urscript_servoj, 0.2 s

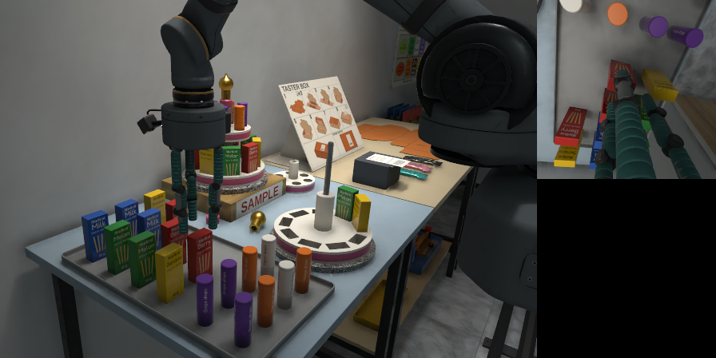R joints -45 47 47 94 -12 45 108, 576 97 126, 0 0 -100, -85 53 0, 42. Torso joints 791. Base. Camera 103 573 447, 53 -77 -34, -82 -58 4
servoj([-0.7914, 0.8269, 0.8131, 1.6476, -0.2067, 0.7941, 1.8921])
rq_move(170)
set_torso([0.791])
set_base([0.000, 0.000, 0.0000])

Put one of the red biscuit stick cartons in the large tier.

servoj([-0.7945, 0.8339, 0.8445, 1.6482, -0.1954, 0.7558, 1.8976])
